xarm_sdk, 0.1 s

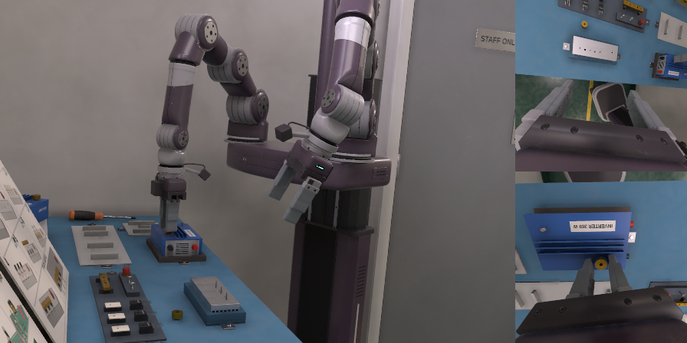R 387 -110 81, 0 0 -100, 26 97 0, 28. L 420 300 216, 21 -38 -90, -47 -85 25, 94. Base. Camera 1264 1046 431, -71 -69 -14, -70 71 7
right.set_servo_cartesian([387.1, -109.9, 81.0, 179.8, -0.3, 165.2])
right.set_gripper_position(251)
left.set_servo_cartesian([419.7, 300.3, 215.9, 164.6, -21.0, -23.2])
left.set_gripper_position(850)
base.move(0.0, 0.0, 0.0)

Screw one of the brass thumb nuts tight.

right.set_servo_cartesian([387.2, -109.8, 81.3, 179.6, 0.0, 194.7])
left.set_servo_cartesian([419.7, 300.3, 215.8, 164.7, -21.0, -23.2])
base.move(0.0, -0.2, 0.0)
